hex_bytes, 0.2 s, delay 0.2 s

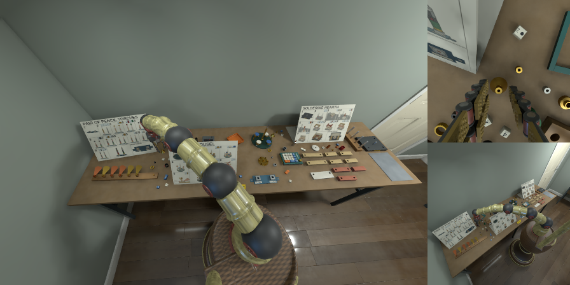R -396 884 630, 1 100 0, 80 0 60, 32. Base. Camera 937, 0 79 61, 100 -1 0

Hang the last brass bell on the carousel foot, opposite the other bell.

800800800800800800C19800800800
